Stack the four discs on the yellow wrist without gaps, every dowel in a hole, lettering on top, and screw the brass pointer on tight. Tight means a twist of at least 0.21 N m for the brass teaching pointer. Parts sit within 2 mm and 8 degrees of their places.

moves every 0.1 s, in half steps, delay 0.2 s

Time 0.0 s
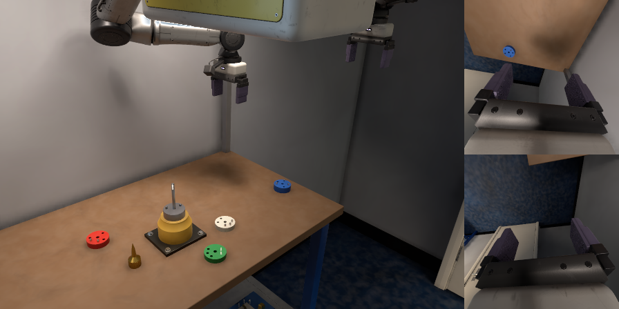C526 R597557520500600500430500571094e597495440 L498587528500600500430500571094e420529504

hold
R499500497 L501502498
R498500492 L504502498
R492500479 L512508488
R486500461 L520516479
R482500437 L532526468
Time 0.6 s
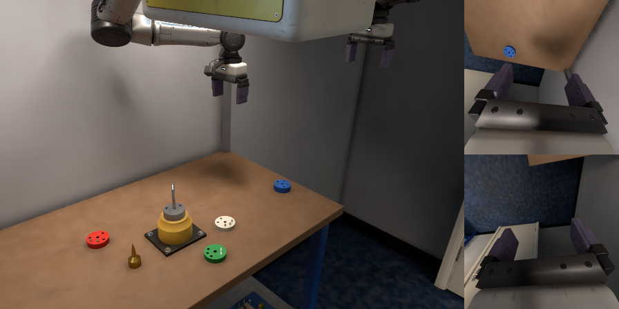C526 R596557519500600500430500571094e599495439 L498587528500600500430500571094e421530504

R477500423 L539532460
R473500415 L542536458
R471500414 L542536458
R471500414 L543534456
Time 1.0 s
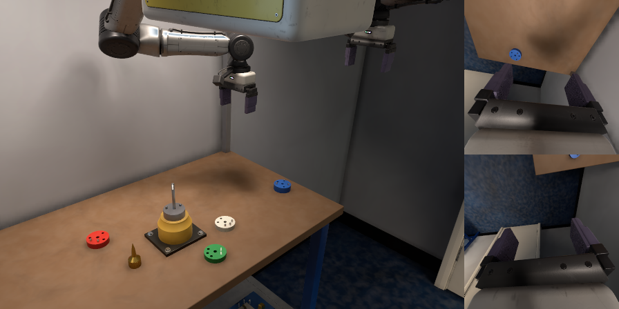C526 R592557505500600500430500571094e613495429 L505593520500600500430500571094e425536501

R471500414 L542534455
R473500422 L538532462
R477500434 L532526468
R485500456 L523518479
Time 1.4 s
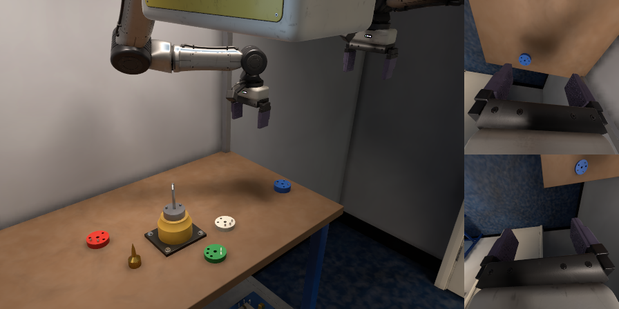C526 R585557486500600501430500571094e624494418 L514601511500600500430500571094e434545497

R491500476 L512510488
R496500491 L505504496
hold
hold
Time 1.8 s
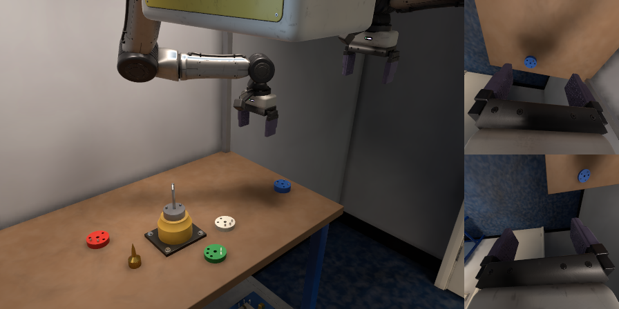C526 R583557478500600500430500571094e628494412 L519604507500600500430500571094e438550494

hold
B500500501
B502500505
B505500514
B508499524
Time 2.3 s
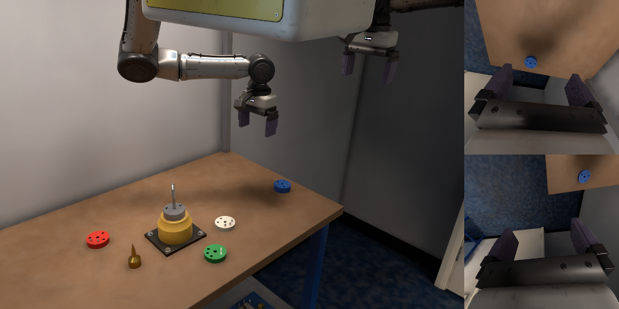C526 R582557478500600500430500571094e628494412 L518604507500600500429500571094e438550494

B512499534
B515499542
B518498550
B521497557
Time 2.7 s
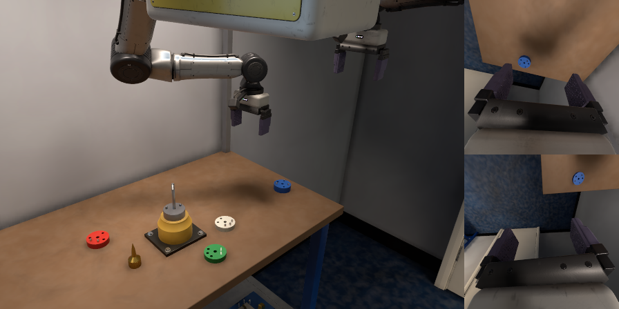C526 R578557487500600500424500565094e629494423 L512604510500600500424500565094e434550492

B523495564
R500500500 B525494569
B527493574
B528490577
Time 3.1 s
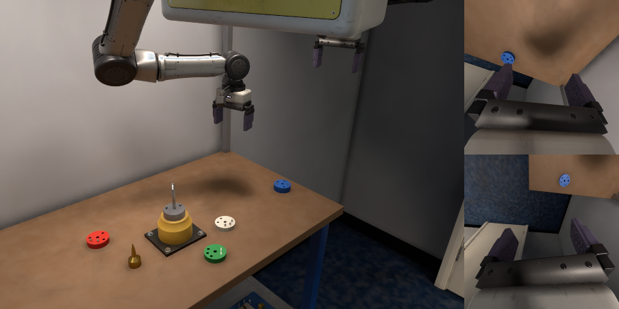C526 R570557502500600500415500553094e630494449 L501604515500600500415500552094e426550484

B529487579
B529486581
B528485581
B526483579
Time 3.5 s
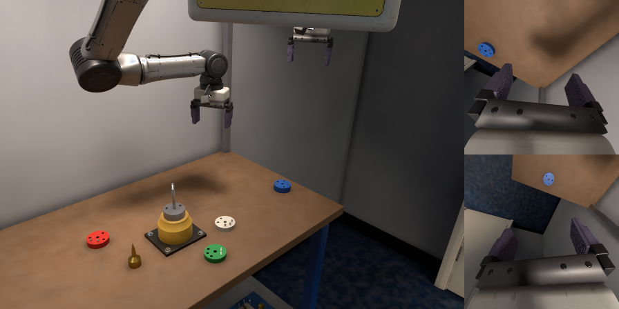C526 R553557523500600500404500529094e625494483 L483604518500600500404500528094e419550470

B524482577
B521482574
B519482569
B516482563
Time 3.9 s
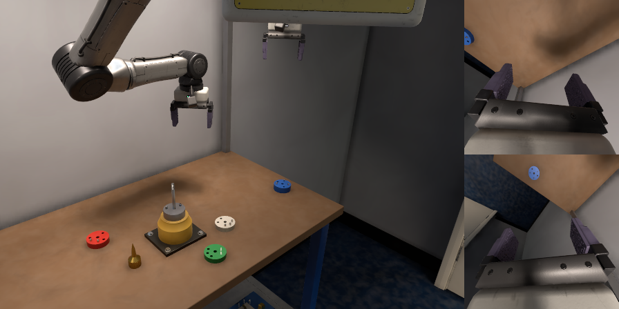C526 R535557536500600500400500505094e615494515 L468604514500600500400500505094e418550452

B514483557
B511486549
B509488542
B506491533
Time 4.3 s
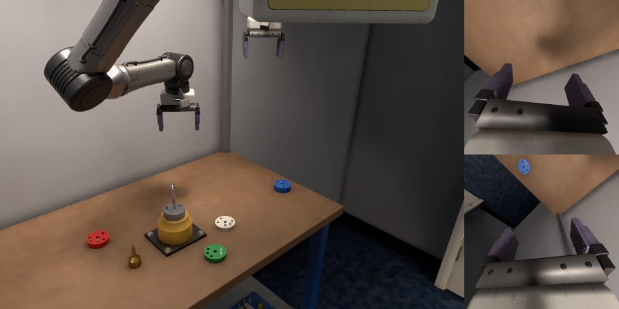C526 R521557541500600500401500486094e603494536 L460604507500600500401500486094e421550436

B504493524
B503495514
hold
hold
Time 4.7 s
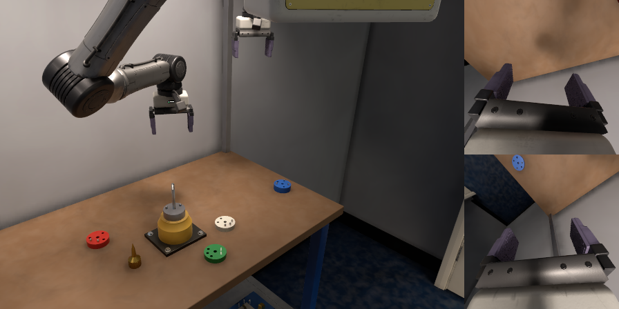C526 R515557541500600500403500478094e595494546 L456604502500600500403500478094e425550427

hold
hold
hold
Le490492506
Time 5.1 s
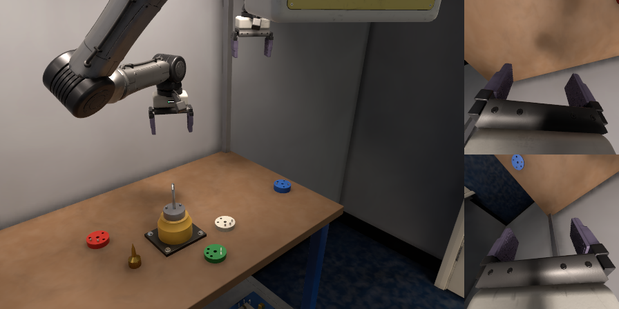C526 R514557541500600500403500477094e594494547 L456604502500600500403500477094e425550427

Le476478514
Le468470520
Le466468522
L500500500500500500484e470468522
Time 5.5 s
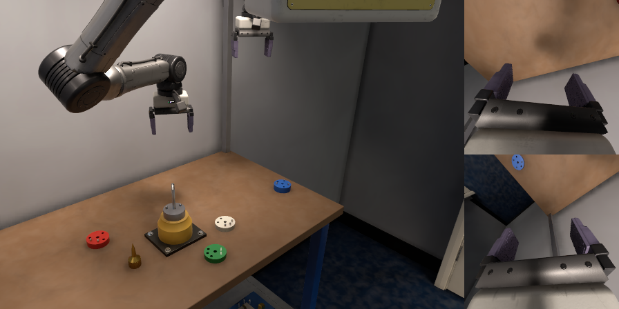C526 R514557542500600500403500477094e594494547 L456604502500600500403500477094e423548428

L504502500498498500500e484480518
L512504502498492498500e502500512
L536514506494480496500
L562526511486464496500
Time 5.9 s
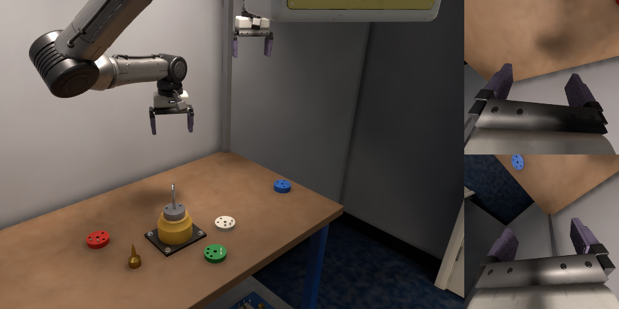C526 R514557542500600500403500477094e594494547 L457605502500600499403500475094e417542432

L588536515482450492500
L602542519480440488500
L610544519480438486500
L612544521482438484500
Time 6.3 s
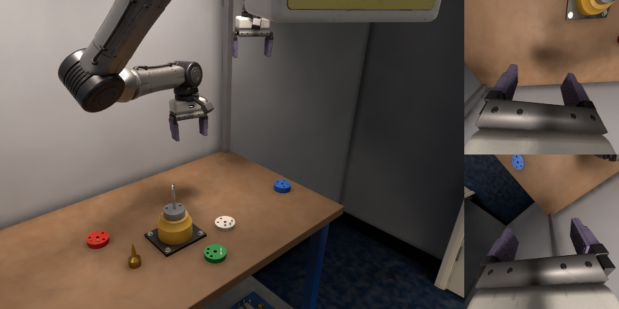C526 R514557542500600500403500477094e594494547 L472611505507599490415500447078e428551438

L612544521486436482500
L612544521488436480500
L612542523490436478500
L612542525492436476500e590528495
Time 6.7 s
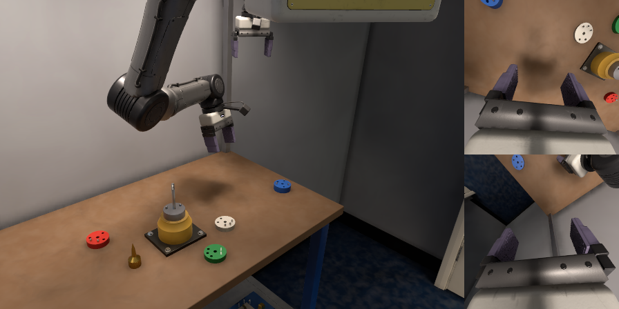C526 R514557542500600500403500477094e594494547 L496621509526595485450500414078e449563442

L612544527496436476500
L610544529500436476500
L610542529504436476500
L606542529506436478500
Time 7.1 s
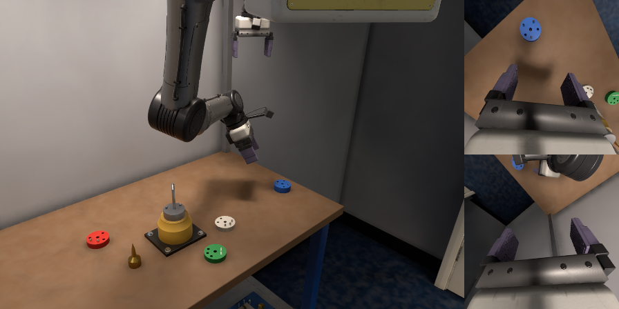C526 R514557542500600500403500477094e594494547 L518629514545589495490499401078e470570442

L592542527506444480500
L572542521508456484500e564496499
L544540514506472492500e532496508
L518536508504486498500e514496514
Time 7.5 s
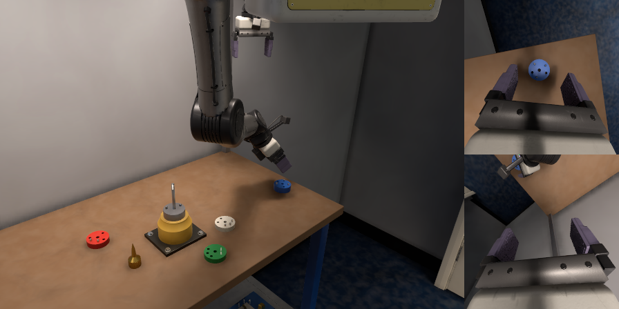C526 R514557542500600500403500477094e594494547 L543640521557579523539499408078e492571438

L502524504
L498514500
L498508500502500500500
hold
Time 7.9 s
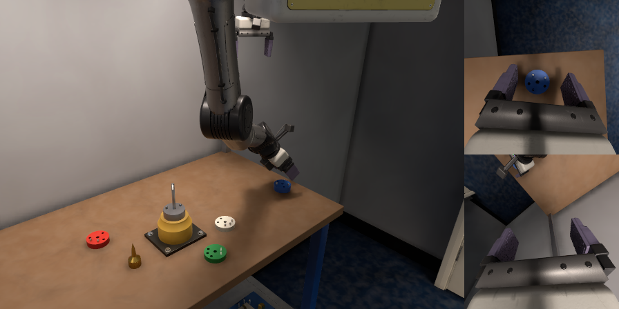C526 R514557542500600500403500477094e594494547 L547646522556577530547500412078e497570441

hold
L498500502
L496502504
L496518502
L498538500
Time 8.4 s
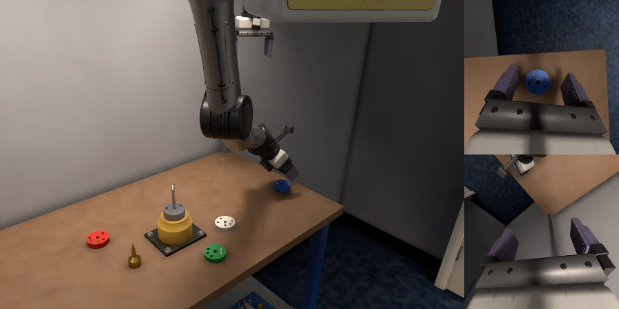C526 R514557542500600500403500477094e594494547 L547647522557577531548500412078e497570442

L502552500
L500554500500500500469
L500538500
L498520500
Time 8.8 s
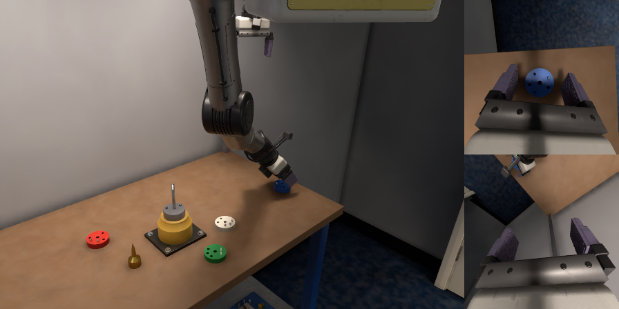C526 R514557541500600500403500477094e594494547 L547654522557577531548500412078e498569447

L500508500
hold
hold
hold
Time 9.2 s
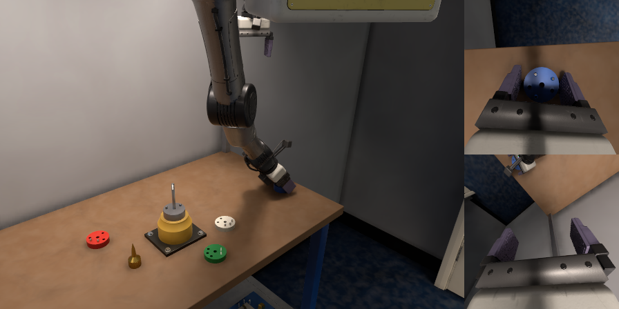C526 R514557542500600500403500477094e594494547 L546660523557576531548500412067e500567454

hold
hold
L500496500
L500488500
L498468498
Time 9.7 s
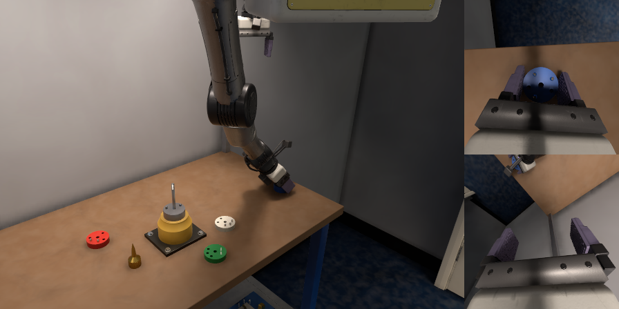C526 R514557542500600500403500477094e594494547 L547660522557576531548500412057e500567454

L494446494500504500500
L480426482500512500500
L464412470500522500500e439514431
L446404454500532498500e417510437
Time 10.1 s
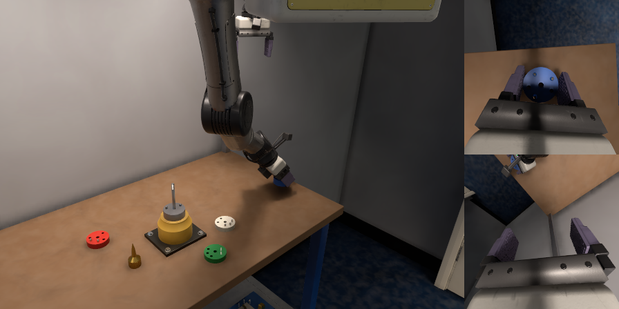C526 R514557542500600500403500477094e594494547 L546653522557577530547500412057e497570446

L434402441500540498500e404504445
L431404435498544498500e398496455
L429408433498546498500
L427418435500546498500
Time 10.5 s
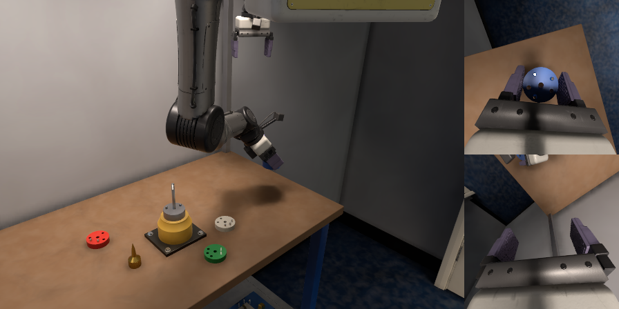C526 R514557542500600500403500477094e594494547 L533630511562577515523500403057e481572431

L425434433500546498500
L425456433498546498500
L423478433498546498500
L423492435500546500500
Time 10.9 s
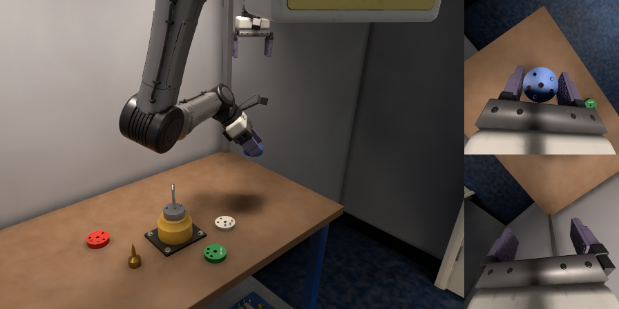C526 R514557542500600500403500477094e594494547 L517614496563577494489500401057e459568425

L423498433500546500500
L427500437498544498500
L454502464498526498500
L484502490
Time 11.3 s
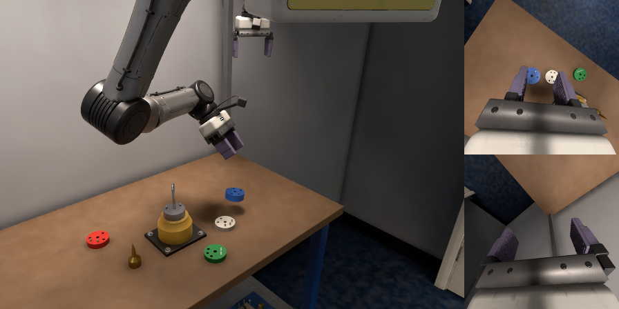C526 R514557542500600500403500477094e594494547 L500612482557577473457500410047e443562421

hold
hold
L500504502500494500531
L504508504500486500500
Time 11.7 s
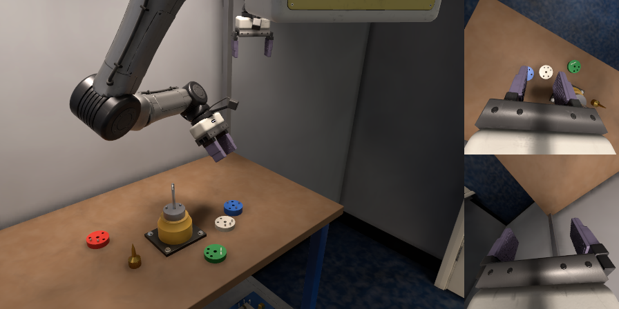C526 R514557542500600500403500477094e594494547 L497612479556577468450500413047e439559421

L510522508500464500500
L514534514500442500500
L518546516500424500500
L518552522500412500500
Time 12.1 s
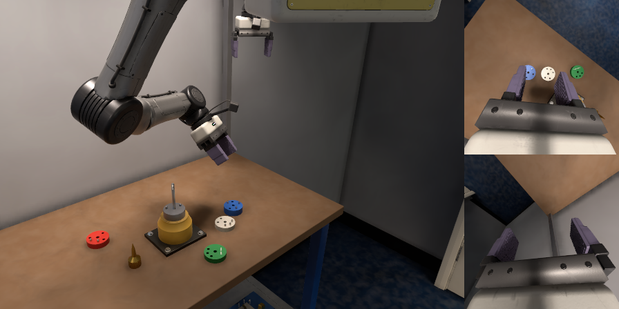C526 R514557542500600500403500477094e594494547 L497614480560577476462500407052e440560417

L518556524500406500500
L516556524502404500500
L512556522502404502500
L510556520500408502500
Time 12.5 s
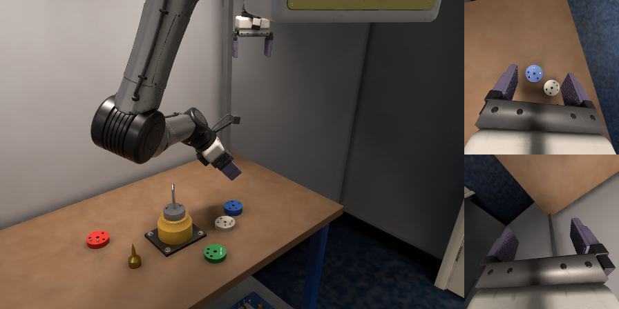C526 R514557542500600500403500477094e594494547 L502627485561576520532499405078e454563403

L508556518500424500500
L506556512500442500500
L500548506500466502500
L502540500500486502500
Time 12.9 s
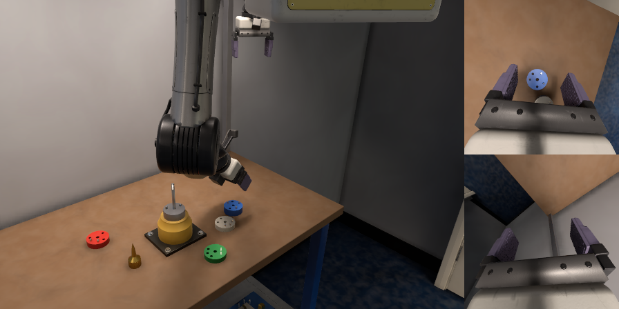C526 R514557542500600500403500477094e594494547 L504639489539576552581499441078e481566393

L498526502
L500514500
L500506500
L500502500
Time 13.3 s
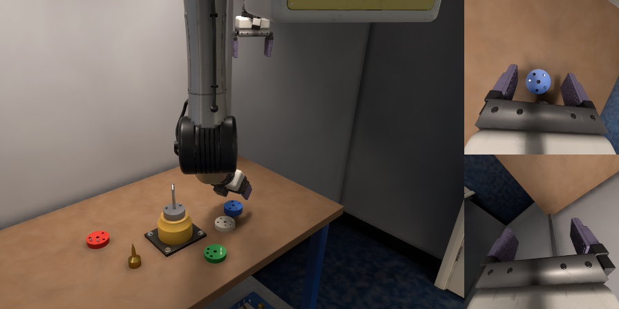C526 R514557542500600500403500477094e594494547 L504647490532577556587500450078e489567395

hold
L500502500
hold
hold
L500498500
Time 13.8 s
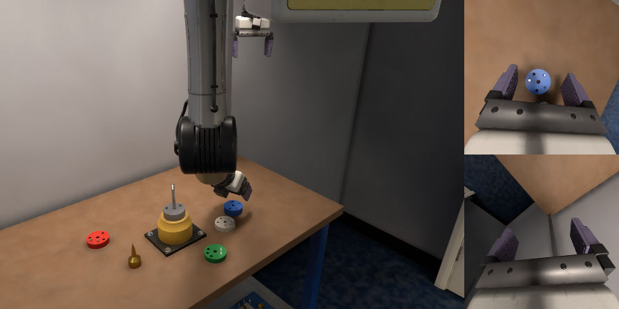C526 R514557542500600500403500477094e594494547 L504647490532577556587500450078e489567396

L498500500
L498516500
L498538500
L500550500
L502552500500500500469
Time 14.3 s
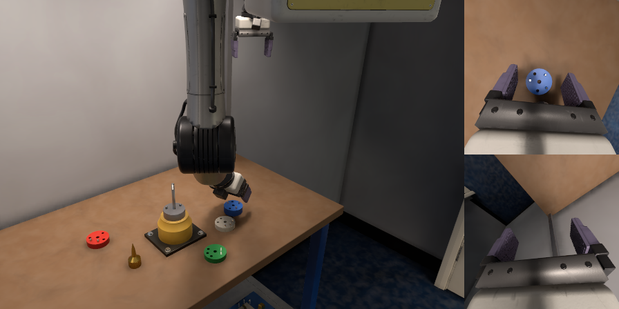C526 R514557542500600500403500477094e594494547 L503650490532577556587500450078e488567397

L500538500
L498520500
L498508498
hold
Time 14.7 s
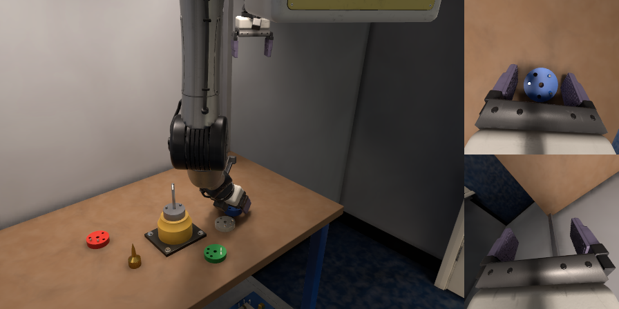C526 R514557542500600500403500477094e594494547 L504659490532577556587500450074e485569403

hold
hold
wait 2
L502496500
L500488500
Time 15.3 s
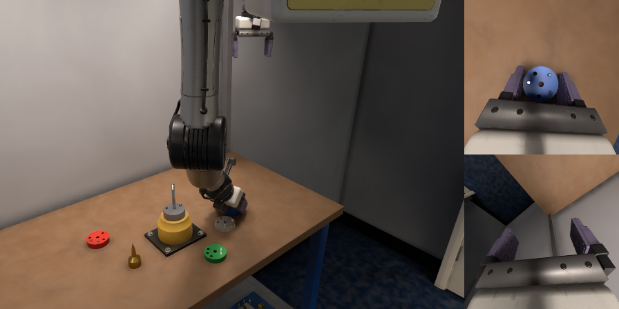C526 R514557542500600500403500477094e594494547 L503660490532577556587500450057e485569404

L498468498
L494446494500504500500e500488460
L482426482500514500500
L464412470502526500500
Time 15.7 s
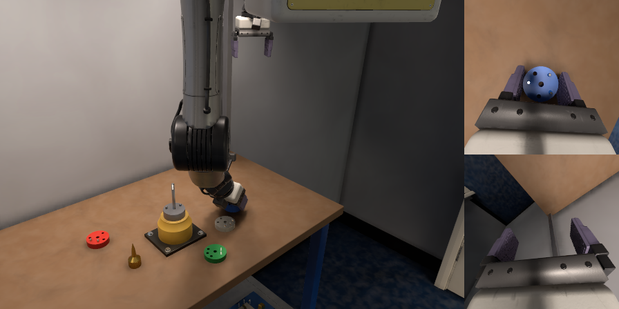C526 R514557542500600500403500477094e594494547 L503655489532577555587500450057e486569401

L446406454502538500500
L436404441500546500500
L433404437500552500500
L431406435500554498500
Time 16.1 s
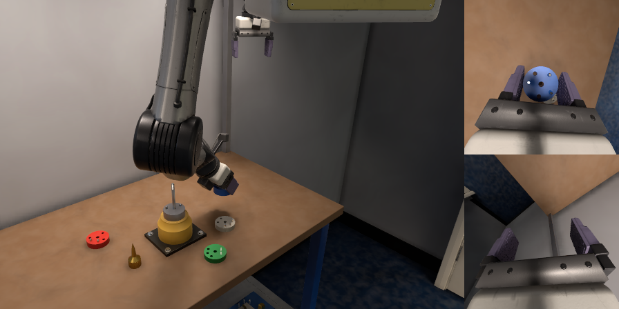C526 R514557542500600500403500477094e594494547 L496638483541577549576501435057e474563389

L427412433500554498500
L427422435500554498500
L431448437500552498500
L434474441500548500500
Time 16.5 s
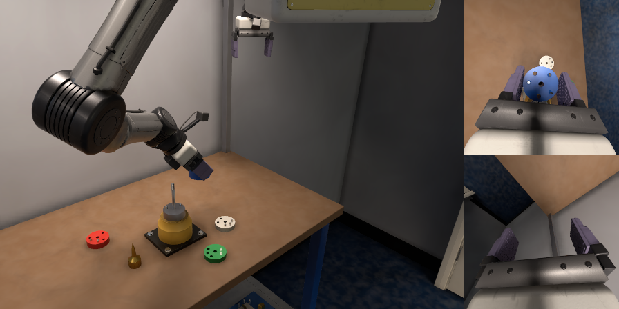C526 R514557542500600500403500477094e594494547 L481618469556577530546501411057e443548382

L450498456500536500500
L466514472500524500500
L482520486500512500500
L492520494498504500500
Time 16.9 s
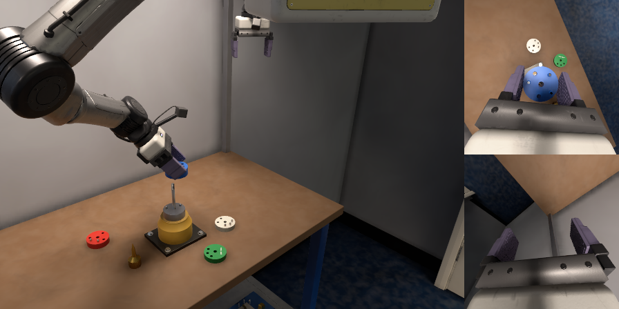C526 R514557542500600500403500477094e594494547 L467612456564577508512501401057e425534383

L498514498
L500506500500500500500
L498502500
hold
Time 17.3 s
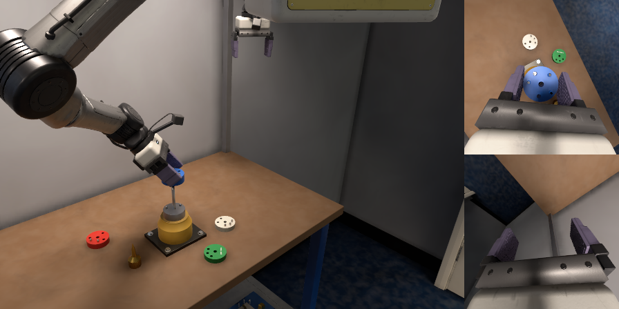C526 R514557542500600500403500477094e594494547 L466615455564577505508500400057e424535385

L500502500
hold
hold
hold
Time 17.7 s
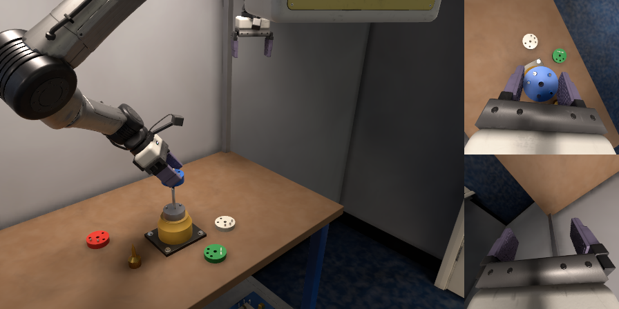C526 R514557542500600500403500477094e594494547 L466616455564577506508500400057e425535385

hold
L500502502
L498506502
L500510502
L500510500
L500510500
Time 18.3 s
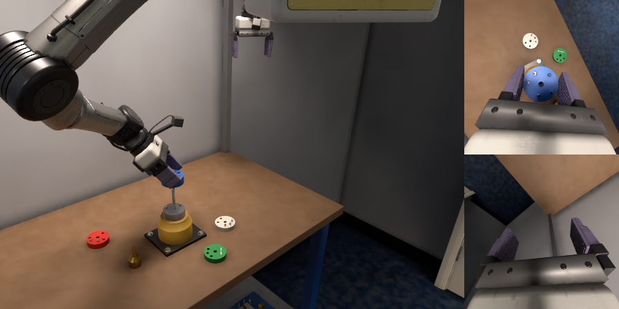C526 R514557542500600500403500477094e594494547 L465617455564577505508500400057e425536385

L500510500
L500512500
L500512500
L500510500
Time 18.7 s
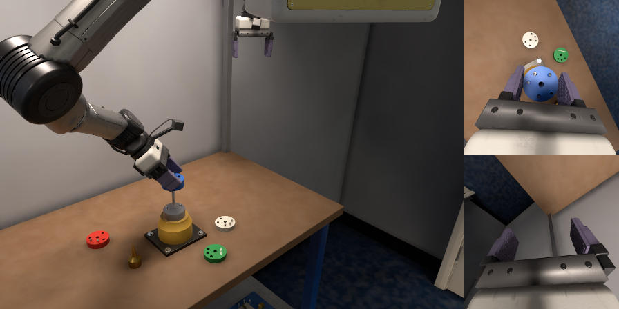C526 R514557542500600500403500477094e594494547 L466619455564577506508500400057e426537386

L498510500
L498510500
L500510500
L500510500
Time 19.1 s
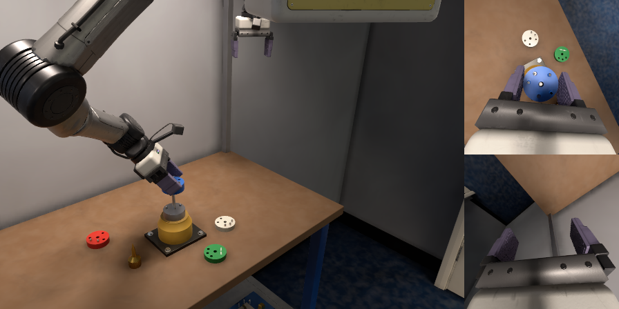C526 R514557542500600500403500477094e594494547 L465622455564577506508500400057e427539386

L500510500
L500510500
L500512500
L500512500
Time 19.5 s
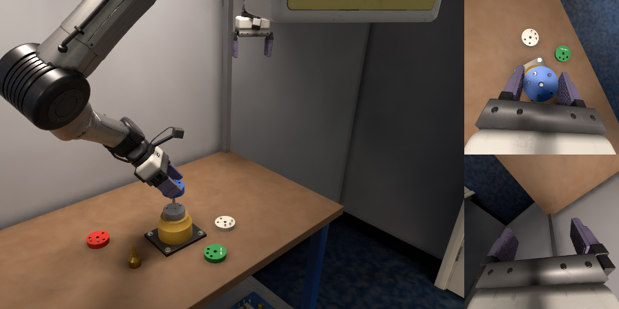C526 R514557542500600500403500477094e594494547 L465624455564577506508500400057e428540387

L500510500
L500510500
L500510500
L500510500
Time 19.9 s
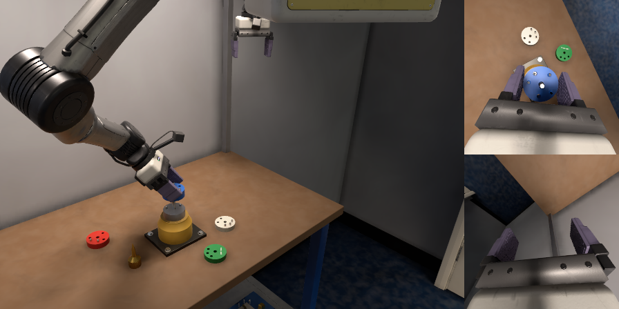C526 R514557542500600500403500477094e594494547 L465627455564577506508500400057e429542388

L500510500
L500512500
L500512500
L500510500
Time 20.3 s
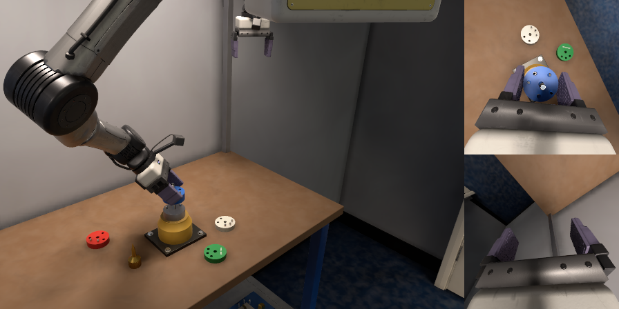C526 R514557542500600500403500477094e594494547 L466629455564577506508500400057e430543388

L500510500
L500510500
L500510500
L500510500
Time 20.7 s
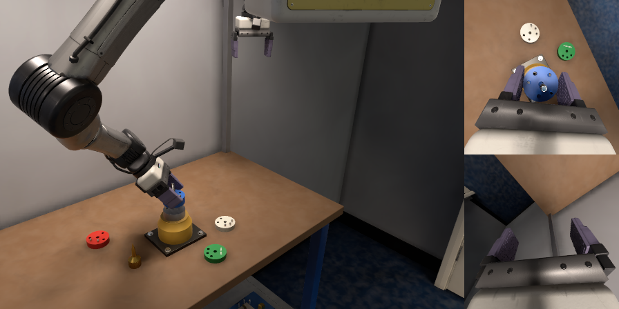C526 R514557542500600500403500477094e594494547 L466632455564577506508500400057e431545389

L498512500
L498512500
L500510500
L500510500
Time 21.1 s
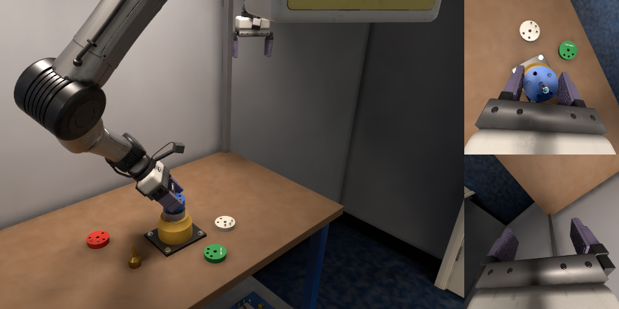C526 R514557542500600500403500477094e594494547 L465634455564577506508500400057e433546390

L500510500
L500510500
L500508500
hold
